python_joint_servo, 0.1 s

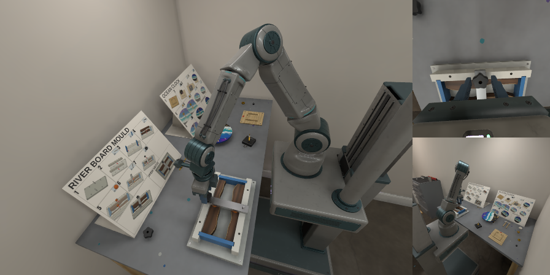R joints 5 31 53 117 -33 48 -113, 406 262 95, 0 0 -100, 1 -100 0, 45. Torso joints 523. Base. Camera 249 604 704, 27 -70 -66, -96 -28 -9
arm.servo_j([0.084, 0.533, 0.917, 2.043, -0.579, 0.842, -1.977])
arm.gripper.move(0.045)
torso.move(0.523)
base.move(0.000, 0.000, 0.000)

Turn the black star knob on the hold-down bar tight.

arm.servo_j([0.083, 0.533, 0.916, 2.042, -0.580, 0.843, -1.977])
arm.gripper.move(0.025)
